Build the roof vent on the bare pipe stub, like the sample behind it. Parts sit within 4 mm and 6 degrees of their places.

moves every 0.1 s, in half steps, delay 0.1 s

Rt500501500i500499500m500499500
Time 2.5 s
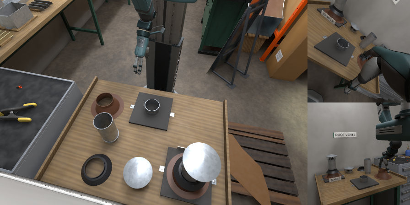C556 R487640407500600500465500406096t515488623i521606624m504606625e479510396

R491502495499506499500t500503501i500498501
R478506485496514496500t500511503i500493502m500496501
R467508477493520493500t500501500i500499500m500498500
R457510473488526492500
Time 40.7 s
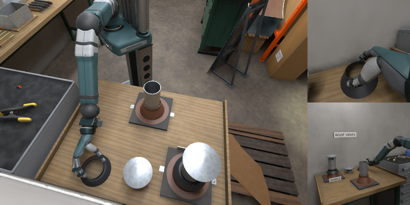C556 R440671287551560438428490431072t516504625i521585627m504597625e434588407

R507444512t499515498
R517428523500498500500t498510499i500502499m501485499
R529420536500496500500t498506500i500506500m501487500
R538420546500494500500t498505500i500507500m501489500
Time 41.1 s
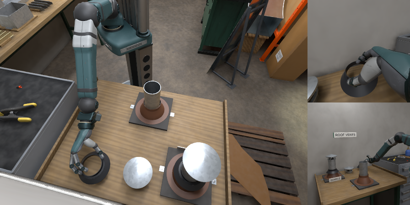C556 R442660289552560438429490431067t516506625i521577626m503598625e435578411

R545422552500492500500t498504500i500506500m501490500
R548426557502492500500t498504500i500505500
R550428559502492500500t499504500i500504500m501492500
R552430560500492500500t499504500i500503500m501493500
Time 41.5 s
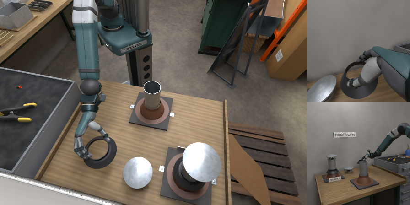C556 R450643300554560441432490427073t514502624i521585626m504595625e438560420

R553434562500490500500t500504500
R555438562500490500500t500504500i500502500m500494500
R556438565500490500500
R558440565502490500500
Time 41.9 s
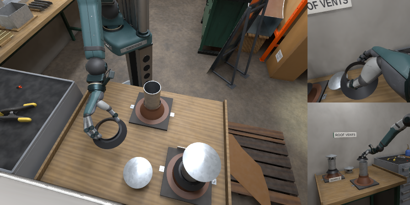C556 R461629314558560444437489423076t514501624i521588626m505594626e441546433

R560444568502488500500t501504501
R561446570500488500500
R561450570500488498500
R563456573500486498500
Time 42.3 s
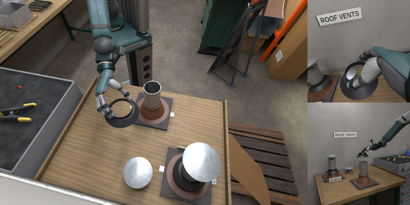C556 R473616329562560449443489418077t515500624i521589626m504594626e443535448

R564464575500486500500t500506500
R566474575500484500500t500507500i500499500
R568492578502484500500
R566512575502484500500
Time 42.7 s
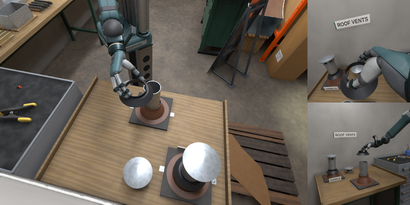C556 R486608345567559456452489413076t515500624i521588626m504594626e444529462

R556534565500486500500t500505501
R546548550500488500500i500501500
R528546529
R513538513500496500500t500504500
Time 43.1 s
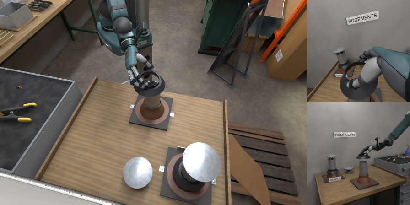C556 R498614360571560463461490408076t515500624i521588626m504594626e446528466

R505522505t500505500
Rt500506500i500499500
hold
Rt500505501
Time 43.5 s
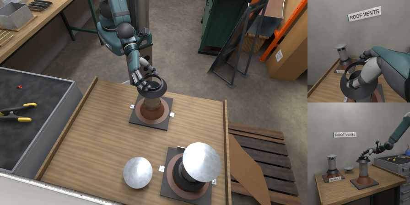C556 R499620361572560464463490408076t515500624i521589626m504594626e447529463

Ri500501500
hold
Rt500505500i500501501
Ri501516497
Ri501517497
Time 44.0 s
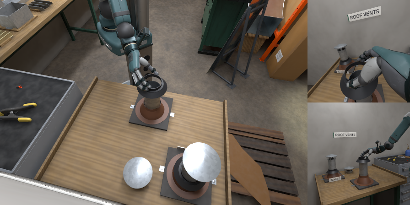C556 R499620361572560464463490408076t515500624i521589626m504594626e447529463

Ri501516496
Ri501508498
Ri500506499
Ri500504499
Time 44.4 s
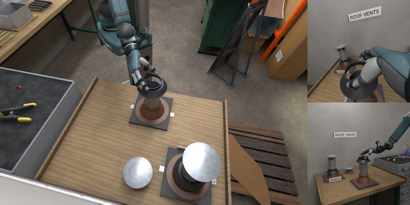C556 R499620361572560464463490408085t515500624i522606623m504594626e447529463

hold
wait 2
R500506500
R500512502
R500520502498500500500
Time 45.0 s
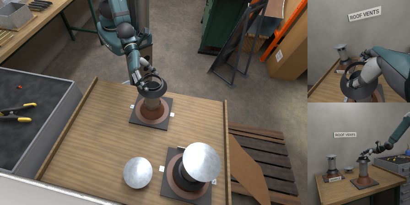C556 R499620361572560464463490408088t515500624i522611621m504594626e448530462

R500526502
R500530500
R500528500
R500528500
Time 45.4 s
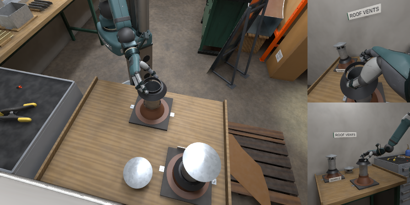C556 R499625361572559464463489408087t515500624i522611621m504594626e449531458

R500530500
R500542500
R500556500
R500568500
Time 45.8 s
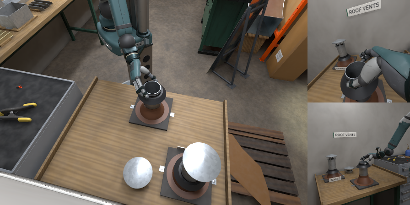C556 R499633362572559464463489408087t515500624i522611621m504594626e452534453

R500574500
R500568500
R498554501
R498540501
